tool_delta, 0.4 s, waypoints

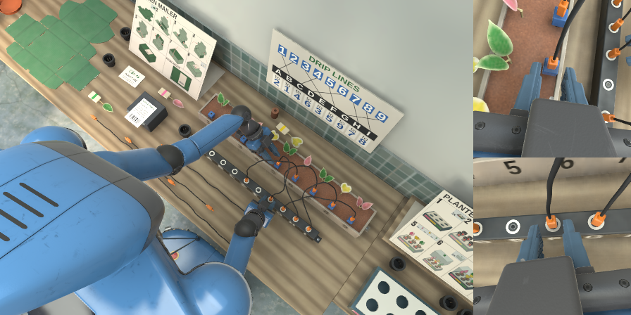R 117 1442 363, 39 71 59, 84 0 -55, 28. L 138 1393 527, 56 71 -43, -61 -1 -79, 28. Base. Camera 1510, 0 94 35, 100 0 0

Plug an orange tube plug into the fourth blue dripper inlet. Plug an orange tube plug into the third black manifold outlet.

R499493439500468456500 L446543382498462501500 B500500500
